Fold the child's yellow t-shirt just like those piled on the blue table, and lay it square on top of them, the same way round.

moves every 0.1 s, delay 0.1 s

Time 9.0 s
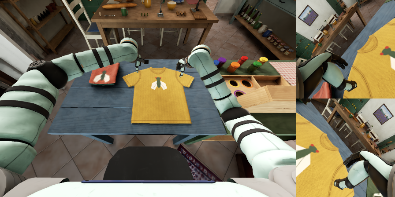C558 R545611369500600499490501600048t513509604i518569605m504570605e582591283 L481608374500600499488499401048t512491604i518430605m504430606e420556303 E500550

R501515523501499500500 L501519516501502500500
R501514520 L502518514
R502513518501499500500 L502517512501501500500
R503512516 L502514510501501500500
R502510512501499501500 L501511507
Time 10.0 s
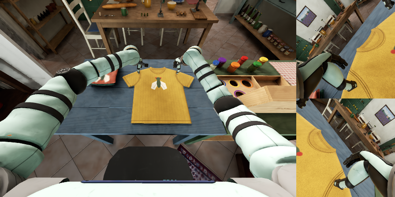C558 R545620383500600500487500599048t513509604i518569605m504570605e575586290 L481620384500600500485500401048t512491604i518430605m504430606e431563303 E500550

R501505498 L501505497
R501508498 L501508497500501500500
R501509498 L501508497
R501508497 L501507496500500499500
R501506497 L500506496
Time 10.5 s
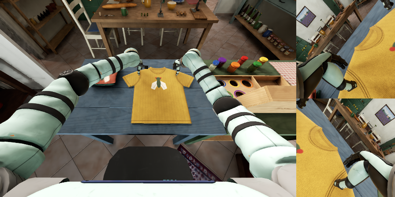C558 R545624383500600500487500599048t513509604i518569605m504570605e575586289 L481624384500600500484500401048t512491604i518430605m504430606e432564303 E500550

hold
hold
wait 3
R501498497 L502497496
R501498496
hold
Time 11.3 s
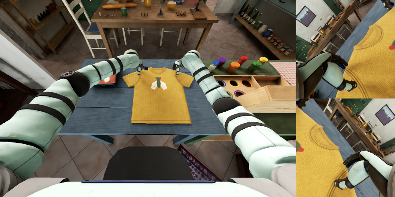C558 R545626383500600500487500599048t513509604i518569605m504570605e575587289 L481626384501600500485500401048t512491604i518430605m504430606e432565303 E500550

hold
R501499498
hold
R501500498 L501500496
R501502498 L501501496
R501503497 L500502496
R501503497 L500502497
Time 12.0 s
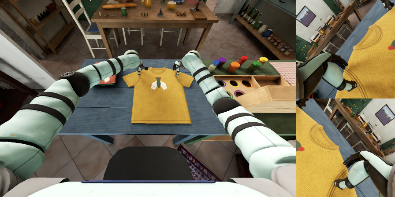C558 R545626383500600500487500599048t513509604i518569605m504570605e575587289 L482626384501600500485500401048t512491604i518430605m504430606e432566303 E500550

R501502498 L501501497
R501502498 L501501496
R500502497 L501502496
R500502497 L501502496
R501502498 L500501496
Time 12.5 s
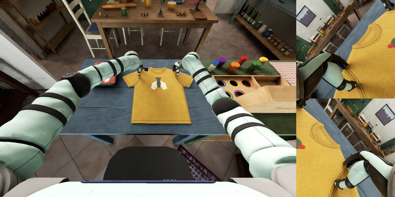C558 R545628383500600500487500599048t513509604i518569605m504570605e574588288 L482628384501600500484500401048t512491604i518430605m504430606e433567302 E500550

R501502498 L500501496
R501502498 L500502497m500500499
R501502498500500500500i500501500 L501503497
hold
hold
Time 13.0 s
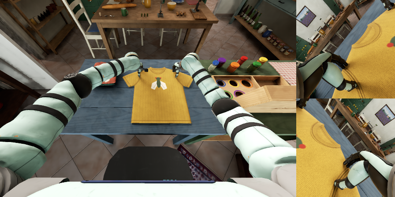C558 R545629384500600500487500599048t513509604i518570605m504570605e574588289 L482629384501600500485500401048t512491604i518430605m503430605e433567303 E500550

Rt500499500 Lt501501501
Rt500502500i500498500m500498500 Lt501498501i500503501m500502501
R501503498t500505500i500495500m500495500 L500502497t501495500i500506500m500505500
Li500505500m500505500
Ri500495500m500495500 Li500505500m500505500
Rt500505500i500495500m500495500 Lt500495500i500505500m500504500
Ri500495500 Li500505500m500505500
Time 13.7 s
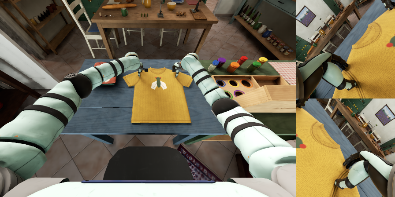C558 R545629384500600500487500599041t512511604i518565605m504565605e574588289 L482629384501600500485500401041t512488604i518434605m504435605e434567303 E500550

Rt500505500i500495500m500496500 L500503497t500496500i500505500
R502502498i500495500m500496500 Lt500495500i500505500m500504500
Rt500505500i500495500m500496500 Li500505500m500504500
R501503498t500505500i500495500m500496500 Li500505500m500504500
R501503498t500505500i500495500m500496500 L500503497t501495500i500505500m500504500
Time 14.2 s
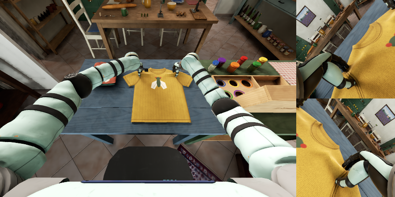C558 R545629384500600500487500599032t512514605i518559605m504558605e574588289 L482629384501600500485500401032t512485605i517440605m504441605e434567303 E500550

Rt500506500i500495500m500496500 Lt501495500i500505500m500504500
Ri500495500m500496500 L500502497t501495500i500506500m500504500
Rt501506500i500495500m500496500 Lt500494500i500506500m500504500
Rt501506500i500494500m500496500 L500503497t500494500i500506500m500504501
Rt501507500i500494500m500496501 Lt500494500i500506500m500504501
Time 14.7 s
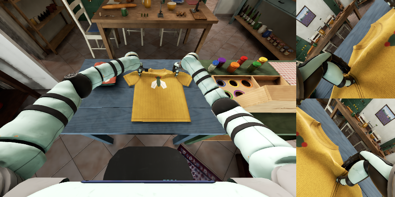C558 R545629384500600500487500599021t512519605i518552606m504552605e574588289 L482629384501600500485500401021t512481605i518447606m504447605e434567303 E500550

R502503498t500507500i500494500m500496501 L500503497t500494500i500507500m500505500
Rt500507500i500493500m500495500 Lt500494500i500507500m500506500
Rt500507499i500493499m500494499 Lt500493499i500508499m500506499
Rt500508499i500492498m500494499 L500503497t500493499i500508498m500506499
Rt500507499i500493498m500495500 Lt500493500i500507498m500506500
